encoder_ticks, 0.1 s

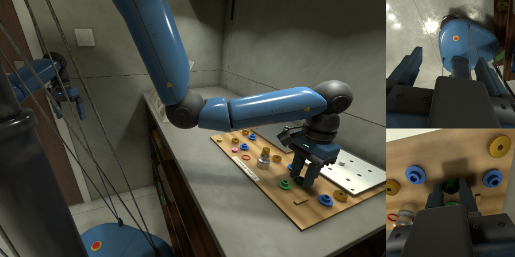R joints 77 13 92 0 -104 -29, 175 -637 30, 0 0 -100, -75 -66 0, 29. L joints 15 -30 135 0 -105 -1, 243 260 46, 0 0 -100, 25 -97 0, 94. Torso joints 743. Base. Camera -293 -485 377, 84 29 -46, 33 -94 1
2928,2192,3091,2049,861,1720,29,2221,1710,3579,2047,853,2037,94,743,0,0,2048

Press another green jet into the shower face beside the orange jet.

2928,2192,3091,2049,860,1720,0,2221,1710,3579,2046,853,2037,94,743,0,0,2048
